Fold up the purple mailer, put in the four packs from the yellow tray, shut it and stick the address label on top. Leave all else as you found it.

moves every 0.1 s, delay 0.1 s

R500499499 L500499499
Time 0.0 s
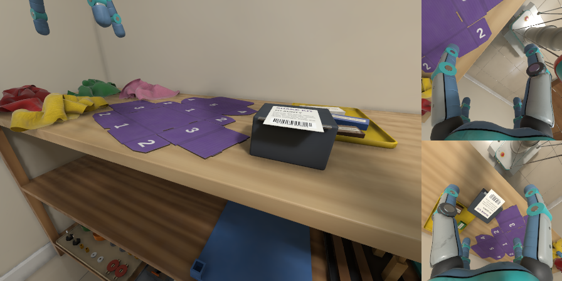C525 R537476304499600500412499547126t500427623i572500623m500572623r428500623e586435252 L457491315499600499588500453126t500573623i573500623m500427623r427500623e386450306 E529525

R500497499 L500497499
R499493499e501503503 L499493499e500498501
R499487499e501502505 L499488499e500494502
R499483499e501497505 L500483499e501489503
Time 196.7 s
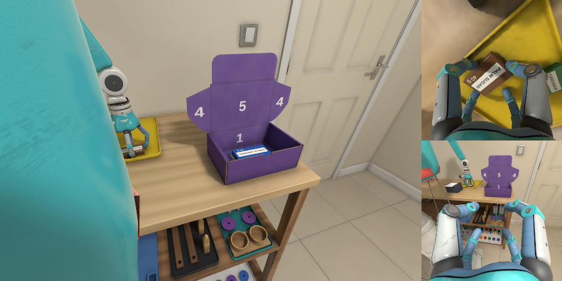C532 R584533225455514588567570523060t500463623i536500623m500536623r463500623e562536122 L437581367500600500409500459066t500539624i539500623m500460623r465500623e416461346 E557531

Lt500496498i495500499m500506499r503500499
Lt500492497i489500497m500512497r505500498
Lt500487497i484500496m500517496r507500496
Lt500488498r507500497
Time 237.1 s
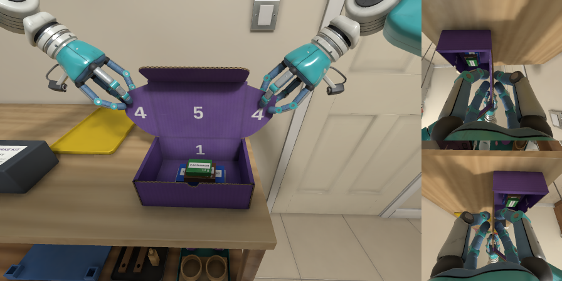C536 R534539340439579506442460429013t500488623i516500623m500514624r487500624e603514276 L456539340562578504444540572012t500513623i514500623m500487623r485500623e392507273 E500536

Rt500505500i495500500r506500499 Lt500495500i495500500m500506500r505500500
Rt500505500i495500500r505500500 Lt500500499i494500500m500502500r505500500
Rt500500499i497500500r502500500 Li499500499m500501499r505500500
Rt500505497i494500497m500492497r506500496 Lt500496498i496500498m500505498r503500499
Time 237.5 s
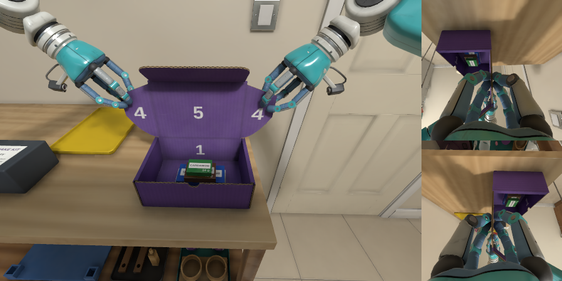C536 R534539340439579506442460429008t500492624i512500624m500513623r492500624e604514276 L456539340562578504444540572006t500509624i510500624m500490624r489500623e392507273 E500536

Rt500509494i488500493m500487494r513500492 Lt500490496i490500494m500511494r508500495
Rt500512493i484500490m500483491r517500489 L500499499t500487494i484500491m500517491r514500491
Lt500487493i482500489m500519489r516500490
Rm500487492
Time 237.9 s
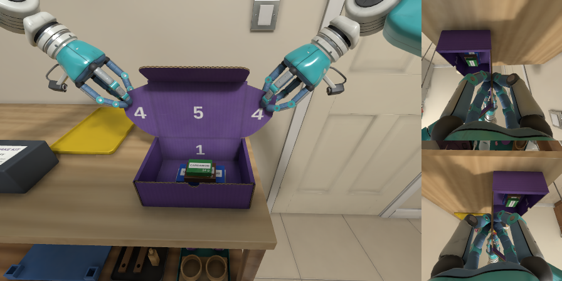C536 R534539340439579506442460429004t500493623i510500622m500510622r493500623e604514276 L456539340562578504444541572003t500508623i509500623m500492624r491500623e392507273 E500536

Rr515500491 Li484500490
Ri487500492
hold
hold
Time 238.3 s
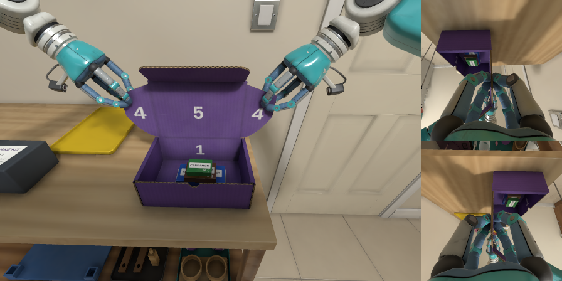C536 R534539340439579506442460429003t500493623i509500622m500510622r493500623e603514276 L456539340562578504444541572002t500508623i508500623m500492624r492500623e392507273 E500536

hold
R500497499
R501497499
R501497499
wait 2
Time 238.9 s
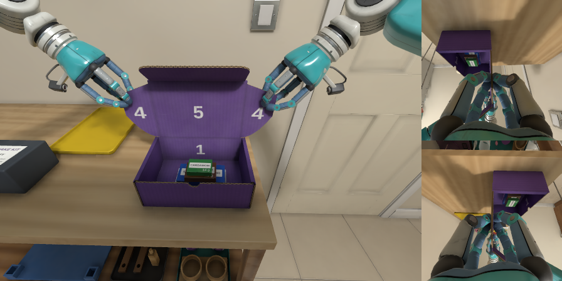C536 R534539340439579506442460429003t500493623i509500622m500510622r493500623e604514276 L456539340562578504444541572002t500508623i508500623m500492624r492500623e392507273 E500536

R500498496499506500500t500511493i487499492m499487493r515499491 L500498496500494500500
R500498492499512501500i487499492m499487493r515499491 L500499492499488500500
R499498488499517501500i487499492m499488493r515499491 L501499488499483499500
R498499487499520501500i487499492m499487493r515498491 L502499487499480499500
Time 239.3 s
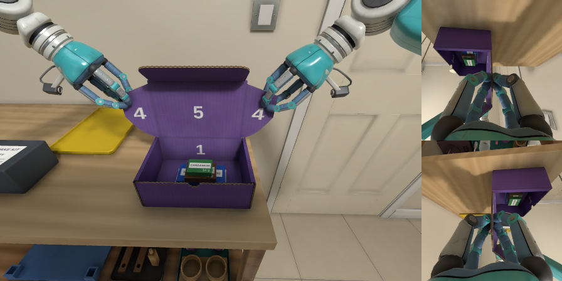C536 R533539338439578513434459437003t500493623i509500622m500510622r493500623e605515274 L456539338561578511435541564002t500508623i508500623m500492624r492500623e389509270 E500536

R495499487498523502500i487498492m499487492r515498490 L503499486498478498500
R493500486498525502500i488498493m499487493r515498491 L505500486498475497500
R491499485498527502500i488498493m499487493r514498491 L508500486498473497500
R488499485498529503500i488498493m499487493r514498491 L510500485498472497500
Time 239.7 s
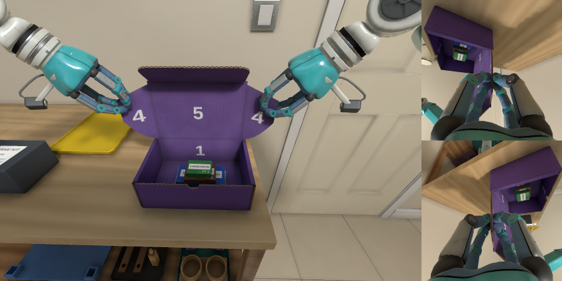C536 R532539333445578532417456465003t500493623i509500622m500510622r493500623e608521267 L457539333556577531418544537002t500508623i508500623m500492624r492500622e384513262 E500536

R486500486498530504500i488498493m499487493r514498491 L512501486497471497500
R484500488499530504500i488498493m499488493r514498491e475522490 L514501488497470496500
R483499490499529504500i488498493m498488493r514498491e468522493 L515501490498470496500
R482500491499529504500i488498493m498488493r514498491 L516501491499471496500
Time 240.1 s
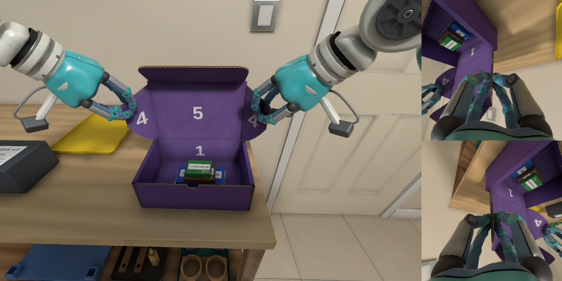C536 R527539328460576552413451505003t500493623i509500622m500509622r493500623e602529262 L462539328542576550413549497002t500508623i508500623m500492624r492500622e385519258 E500536

R482500493499528503500i488498493m498488493r515498491 L516502494499473496500
R482499495499526503500t499512493i488498493m498488493r515498491 L516501496499474496500
R483499497500523503500i488498493m498488493r515497491 L515501497499476497500
R484499498500520503500i488497493m498488493r515497491 L514501498499479497500
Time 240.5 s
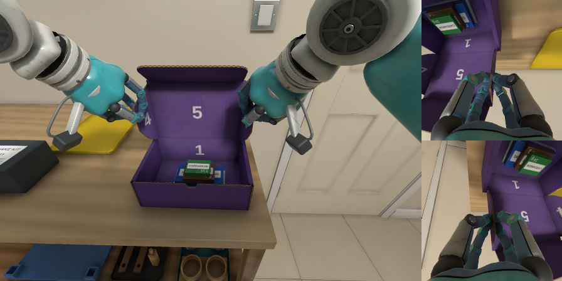C536 R521539326480575563426446541003t500493622i509500622m500510622r493500623e587536261 L468539326523575563424554463002t500507623i508500623m500492624r491500623e397528258 E500536

R487499499500517502500i488497493m498487493r515497491 L512501499500483498500
R489500499501513502500t499511493i487497493m498487493r515497491 L510501499501487498500
R492502495505507501500t499511493i487497492m498487492r515497491 L507504496505493499500
R495506490511501500500t499511493i487497492m498487492r515497491 L503508491510498500500
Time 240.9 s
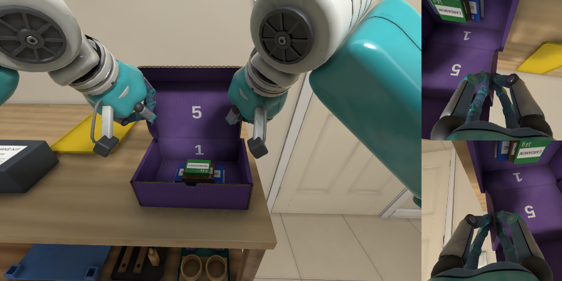C536 R518539326494573568440443556003t500494622i510500622m500510622r492500623e576537260 L471539325509573568438558447002t500507623i508500623m500492624r491500623e409533260 E500536

R497511484517499499500t499511493i487497492m498487492r515497491 L501513485516500500500
R497516481522499498500t499511493i487497492m498487492r515497491 L501518482521501500500
R498519481524498497500t499511493i487497492m498487492r515497491 L500523482524501502500
R499522482524498495500t499511493i488497492m498487492r515497491 L498525483525501505500
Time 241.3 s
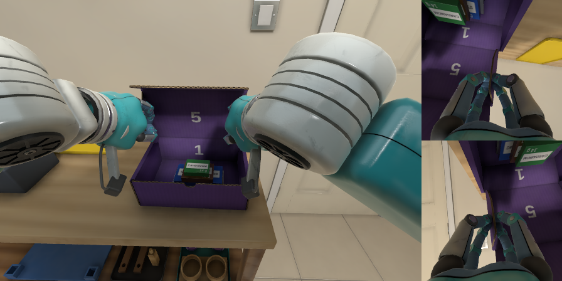C536 R518544320496552585440430540003t500494622i509500622m500510622r493500623e581543252 L471545319508552585439570464002t500507623i508500623m500492624r491500623e405539249 E500536

R501522485522499491500t499511493i488497492m498487492r515497491 L497524486522501508500t500489494m500519488r516501490
R502519489518499489500t499511493i488497493m498487493r515497491 L497520491517500510500
R501511495510499493500t499512493i488497493m497488493r514497491 L498512496510500507500
R500504498t499511493i488497493m497488493r514497491
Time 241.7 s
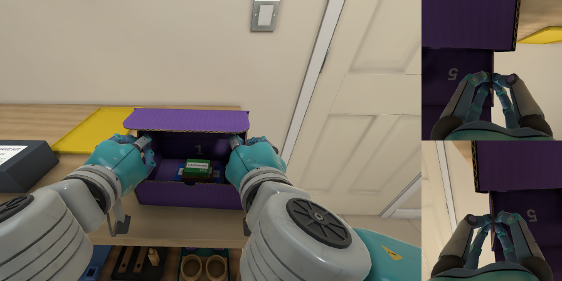C536 R519552315500525597431430518003t500493622i509500622m500509622r493500623e588546242 L470553314504525597431571485001t500507623i508500623m500493624r491500623e402543234 E500536

Rt499512493i488497493m497488493r514497491
Rt499512493i489497494m497488493r514497492
Rt499509495i491498495m498491495r511498494
Rt500503498i497499498m499497498r504499498 L501500500
Rt500499500i501500500m500501500r499500500
Rt500498500i502500500m500502500r498500500
Rt500497500i503500500m500503500r497500500
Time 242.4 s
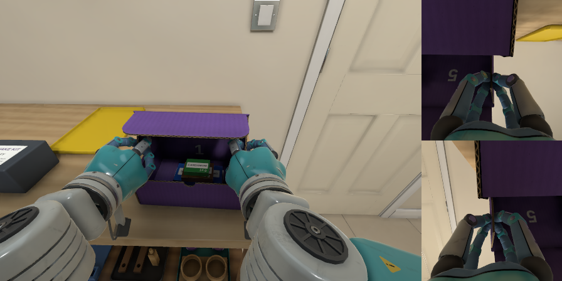C536 R519552314500524597431430517005t500492623i510500622m500510622r492500623e588546241 L470553314504524597430570486001t500507623i508500623m500493624r491500623e402543233 E500536

Rt500496500i504500500m500504500r496500500
Rt500491500i508500501m500507501r491500500
Rt500490500m500505501r490500500
Rt500491500i503500501r491500500
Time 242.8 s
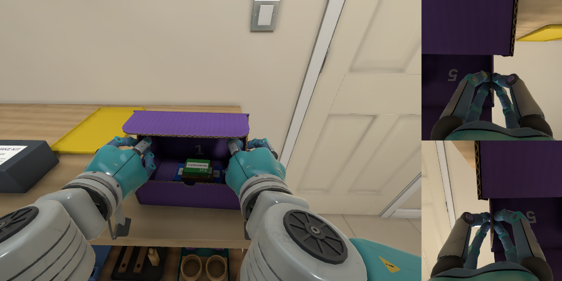C536 R519553314499524597431430517014t500487623i514500622m500514622r488500623e588546241 L470553314504524597430570486001t500507623i508500623m500493624r491500623e402543233 E500536

Rt500495500r495500500
R500498498i502500500m500503500r497500500
R501495486t500500501r499500500
R503493474500498500500t500498500i505500500m500506500r497500500
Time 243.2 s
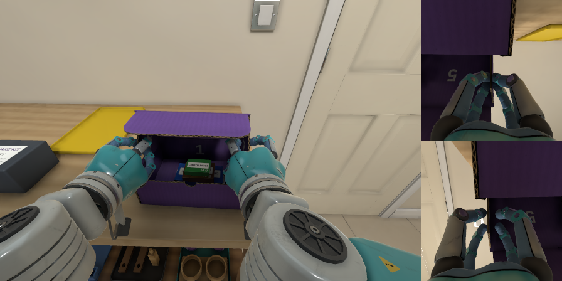C536 R518552314499524597431430517026t500479623i518500623m500518623r480500623e588546241 L470553314504524597430570486002t500507623i508500623m500493624r492500622e402543233 E500536

R511493473500494501500e525497487
R521494479500490503500t500497500i505500500m500505500r496500500e542490490
R529496487497486505500t500496500i505500500m500504500r496500500e555481493
R531496494493485507500t500496500i505500500m500504500r496500500e560472498
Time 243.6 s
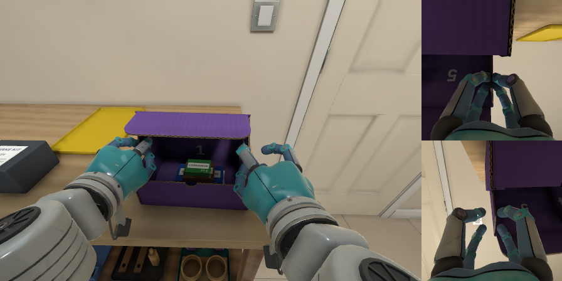C536 R523550304490524597431429511033t500477623i522500623m500523623r477500623e598545236 L470553314504524597430570486002t500508623i508500623m500493624r492500622e402543233 E500536

R523493500486488510500t500496500i505500500m500504500r496500500e547470508
R512490504480491511500t500496500i504500500m500504500r496500500e531473518
R505489505476493511500t500496500i504500500m500504500r496500500e522473525
R503489505475494511500t500496500i504500500m500504500r496500500e519471527
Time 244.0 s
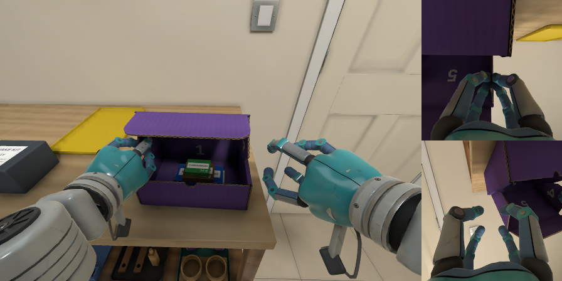C536 R532548303469540586439422514042t500472623i528500623m500527623r473500623e619533239 L470553314504524597430570486002t500508623i508500623m500493624r492500622e402543233 E500536

R503490505475495511500t500496500i504500500m500504500r496500500e517468526
R503490505474495511500t500496500i504500500m500505500r496500500
R502490505474494511500i504500500r496500500
R502491505474494511500t500496500i504500500m500504500r496500500
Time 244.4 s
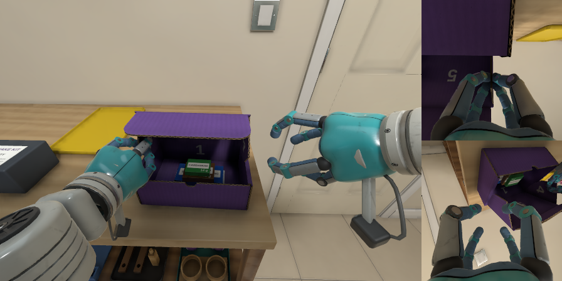C536 R533544304453562563450423539051t500467623i532500623m500532623r468500623e627519250 L470553314504524597430570486002t500508623i508500623m500493624r492500622e402543233 E500536

R503491504474495511500i504500500m500504500r496500500 Lt500489494i485501491r515501490
R503490504474495511500t500496500i504500500m500504500r496500500
R503490504475494511500t500497500i504500500m500504500r496500500
R502491505475494511500t500496500i504500500m500504500r496500500
